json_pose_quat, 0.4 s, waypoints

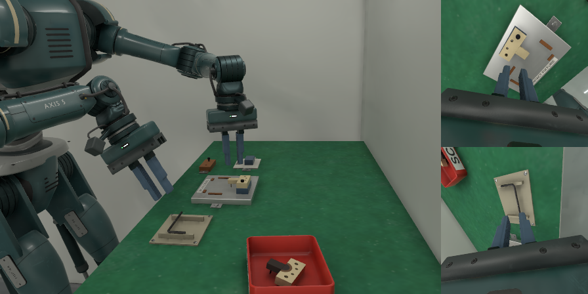R 392 -210 77, 50 0 -86, -86 0 -50, 18. L 496 12 79, 2 1 -100, -94 -34 -2, 18. Base. Camera 654 -930 336, -19 95 -23, 98 19 -4
{"right": {"position": [0.392, -0.210, 0.077], "rotation": [0.185, -0.683, 0.682, -0.184], "gripper": 0.018}, "left": {"position": [0.496, 0.012, 0.079], "rotation": [0.011, -0.818, 0.575, -0.005], "gripper": 0.018}, "base": [0.000, 0.000, 0.000]}

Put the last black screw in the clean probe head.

{"left": {"position": [0.468, 0.068, 0.084], "rotation": [0.009, -0.926, 0.378, -0.003]}}
